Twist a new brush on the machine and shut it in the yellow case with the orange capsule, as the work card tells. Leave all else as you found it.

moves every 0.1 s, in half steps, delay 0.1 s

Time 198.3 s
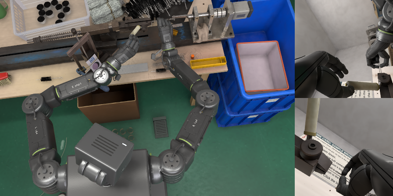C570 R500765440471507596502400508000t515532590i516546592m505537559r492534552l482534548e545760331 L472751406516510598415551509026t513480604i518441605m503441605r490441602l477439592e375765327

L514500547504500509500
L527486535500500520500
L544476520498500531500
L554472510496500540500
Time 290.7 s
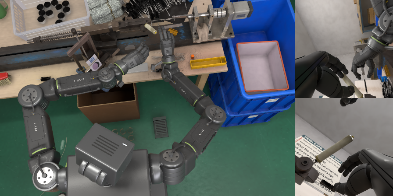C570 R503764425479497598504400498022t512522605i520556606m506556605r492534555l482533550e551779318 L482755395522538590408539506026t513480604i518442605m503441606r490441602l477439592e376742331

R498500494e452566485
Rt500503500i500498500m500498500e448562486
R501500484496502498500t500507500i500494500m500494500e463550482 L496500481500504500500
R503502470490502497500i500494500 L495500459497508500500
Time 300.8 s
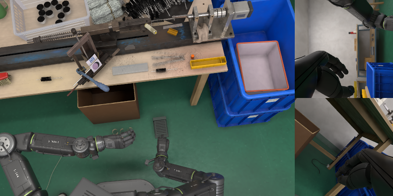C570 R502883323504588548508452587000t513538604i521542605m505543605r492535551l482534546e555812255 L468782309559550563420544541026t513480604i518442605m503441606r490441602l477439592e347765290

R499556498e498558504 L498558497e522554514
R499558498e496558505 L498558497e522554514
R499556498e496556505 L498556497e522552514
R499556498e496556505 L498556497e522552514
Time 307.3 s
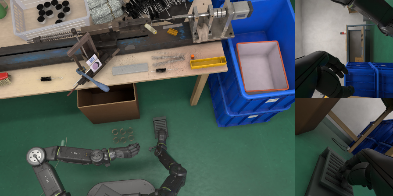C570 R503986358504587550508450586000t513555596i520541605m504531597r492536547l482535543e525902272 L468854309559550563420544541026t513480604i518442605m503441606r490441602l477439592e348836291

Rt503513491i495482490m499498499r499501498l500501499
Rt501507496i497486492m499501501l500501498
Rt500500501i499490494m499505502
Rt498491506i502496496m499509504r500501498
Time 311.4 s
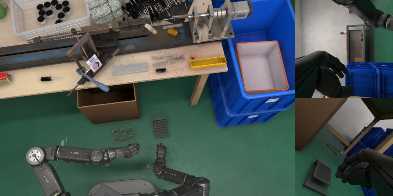C570 R501955325504587549507451587000t514547602i522540601m504540601r492535551l482534546e554883256 L468851309559550563420544541026t513480604i518442605m503441606r490441602l477439592e347833290

R499450498i502500500e497454502 L498452497e517448510
R499442498m500502500e497448502 L498442497e517440510
R499434498t495493502e500442503 L498436497e516432508
R499432498e501442502 L499434498e517432510
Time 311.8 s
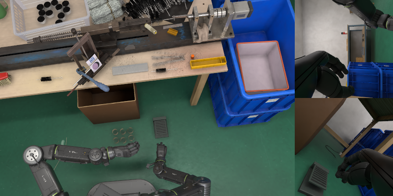C570 R501946325504587549507451587000t514547602i522540601m504540601r492535551l482534546e554875256 L468843309559550563420544541026t513480604i518442605m503441606r490441602l477439592e347824290

R499438498e500444503 L499440498e517436510
R497440500e497446502 L499442498e517440510
R497444500i502501500e497446502 L499444498e518442512
R497444500e497446502 L498444497e518442512
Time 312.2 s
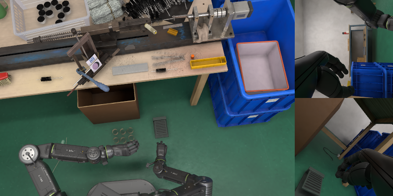C570 R501936325504587549507451587000t514546601i522540601m504540600r492535551l482534546e554865256 L468833309559550563420544541026t513480604i518442605m503441606r490441602l477439592e347814290

R499444498e497446502 L498444497e518442512
R499442498e497444502 L498444497e518442512
R499442498i502500501e498444504 L499442498e518440512
R499444498e498446504 L499446498e518442512
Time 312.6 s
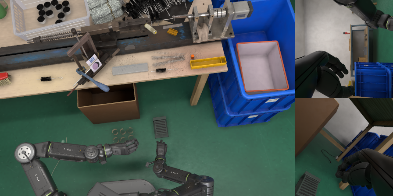C570 R501927325504587549507451587000t514546601i522540601m504540600r492535551l482534546e554856256 L468824309559550563420544541026t513480604i518442605m503441606r490441602l477439592e347805290

R499446498e498448504 L499448498e518444512
R499448498e497448502 L498450497e518444512
R499444498i502500500e497446502 L498444497e518442512
R499444498e497446502 L498444497e519442513
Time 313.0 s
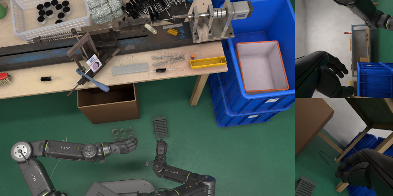C570 R501918325504587549507451587000t514546601i522540602m504540600r492535551l482534546e554847256 L468815309559550563420544541026t513480604i518442605m503441606r490441602l477439592e347796290

R499444498e498446504 L498446497e519442513
R499446498e498448504 L498448497e519444513
R499446498i503500500e498448504 L498448497e519444513
R499446498t494493503e498448504 L499448498e519444513
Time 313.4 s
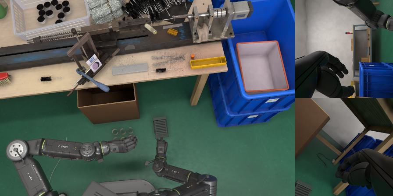C570 R501909325504587549507451587000t514546601i522540602m504540600r492535551l482534546e554838256 L468806309559550563420544541026t513480604i518442605m503441606r490441602l477439592e347787290

R499446498e498448504 L499448498e522444514
R499448498e498448504 L499448498e522444514
R499448498e496448505 L498448497e522446514
R499444498e498446504 L498444497e521442512
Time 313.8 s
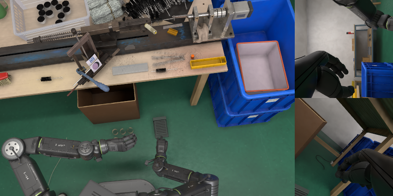C570 R501900325504587549507451587000t513546602i522541602m504540600r492535551l482534546e554830256 L468797309559550563420544541026t513480604i518442605m503441606r490441602l477439592e347778290

R497444500e498446504 L498446497e521442512
R497446500e498448504 L498446497e522444514
R499450498e496448505 L498450497e522446514
R499448498e498446504 L498448497e522444514
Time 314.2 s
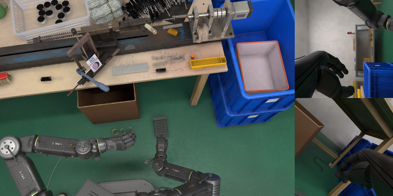C570 R501892325504587549507451587000t513546602i522541602m504540600r492535551l482534546e554821256 L468788309559550563420544541026t513480604i518442605m503441606r490441602l477439592e347769290

R499444498e498444504 L498446497e522442514
R499444498e498444504 L498446497e522442514
R498444497e498444504 L498446497e522442514
R498444497e498444504 L498444497e523442515
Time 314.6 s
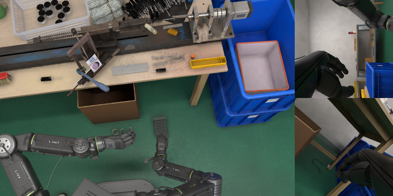C570 R501883325504587549507451587000t513546602i522541602m504540600r492535551l482534546e554812256 L468780309559550563420544541026t513480604i518442605m503441606r490441602l477439592e347761290

R498442497e498444504 L498444497e523440515
R499444498e498444504 L498444497e523440515
R499444498i502500500e499444506 L498444497e523440515
R499446498e497446507 L498446497e523444515
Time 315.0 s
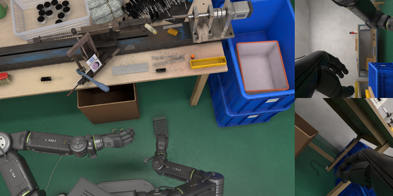C570 R501874325504587549507451587000t513546602i522541602m504540600r492535551l482534546e554803256 L468770309559550563420544541026t513480604i518442605m503441606r490441602l477439592e346751290

R497446500e499446506 L498446497e523444515
R499448498e498446504 L498448497e523446515
R498450497t495493502e496446505 L498452497e524446517
R498454497e494448505 L498456497e524450517
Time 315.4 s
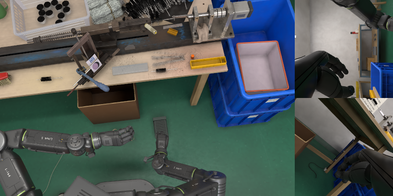C570 R501865325504587549507451587000t513546602i522541602m504540600r492535551l482534546e554794256 L468762309559550563420544541026t513480604i518442605m503441606r490441602l477439592e346743290

R498460497e495454506 L498462497e524458517
R496468498m500503502e495464506 L498470497e524466517
R498478497e497476507 L498478497
Re499486506
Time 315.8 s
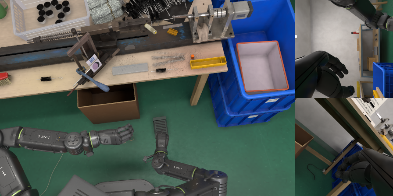C570 R501859325504587549507451587000t513546602i522541602m504540600r492535551l482534546e553788256 L468756309559550563420544541026t513480604i518442605m503441606r490441602l477439592e346737290

R499494498
hold
hold
hold
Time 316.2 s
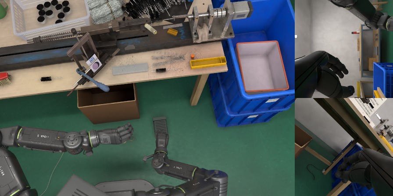C570 R501858325504587549507451587000t513546602i522541602m504540600r492535551l482534546e553787256 L468754309559550563420544541026t513480604i518442605m503441606r490441602l477439592e346737290

R496496501501500502500
R492492506501498504500e498500501
R485486513503498510500e498504497
R478476521502496516500e497506490
R473466531505494521500e497510485
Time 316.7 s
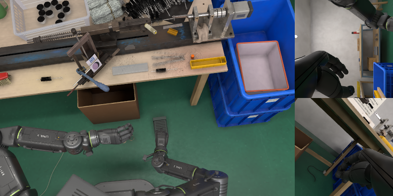C570 R499856327500587549509451587000t513546602i522541602m504540600r492535551l482534546e553788255 L468754309559550563420544541026t513480604i518442605m503441606r490441602l477439592e346737290

R472452540507494527500e496510481
R475440547511492529500e498512477
R484426553513492532500e499512471
R495412555518490532500e499512464
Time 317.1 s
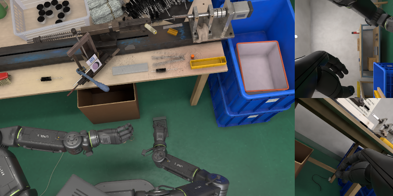C570 R495847335485584552513449585000t513546602i522541602m504540600r492535551l482534546e553789250 L468754309559550563420544541026t513480604i518442605m503441606r490441602l477439592e346737290

R511398556521488532500e500512458
R529386551525488529500t495493501e501510453
R549376544529488526500e500508448
R567366535531488519500e501506443
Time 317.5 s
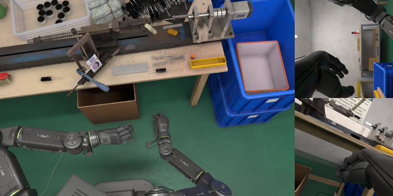C570 R498830344467573560517442580000t513546602i522541602m504540600r492535551l482534546e554790242 L468754309559550563420544541026t513480604i518442605m503441606r490441602l477439592e346737290

R584362521534486513500e500504441
R598360506533486505500e499502437
R607360487533486498500
R611362472531488492500
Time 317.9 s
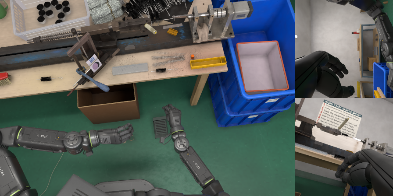C570 R512807347458560568514430570000t513546602i522541602m504540600r492535551l482534546e557787231 L468754309559550563420544541026t513480604i518442605m503441606r490441602l477439592e346737290

R609368456531488485500
R604376445526488479500
R594386435523488474500e495492452
R581396432517488473500e496490461
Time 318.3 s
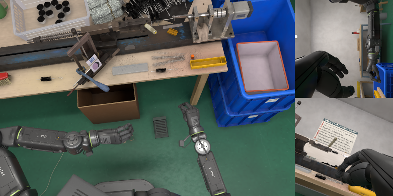C570 R529786340458554573502420560000t513546602i522541602m504540600r492535551l482534546e558783218 L468754309559550563420544541026t513480604i518442605m503441606r490441602l477439592e346737290

R569408431515490472500t495494503
R558420434510490473500
R546434440509492474500
R534446448505492477500
